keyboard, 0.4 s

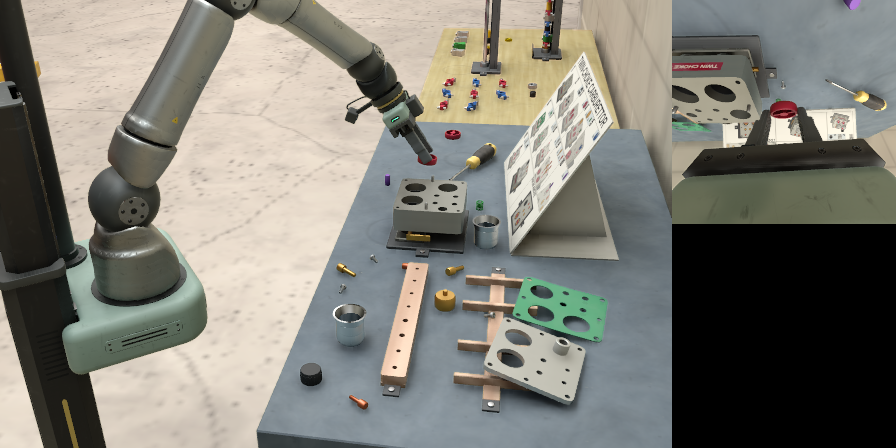R 158 631 1493, 53 84 -10, 14 3 99, 38. Base. Camera 746, -2 47 88, 100 4 0

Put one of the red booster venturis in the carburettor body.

> a25 r12 s68 e14 l5 x8
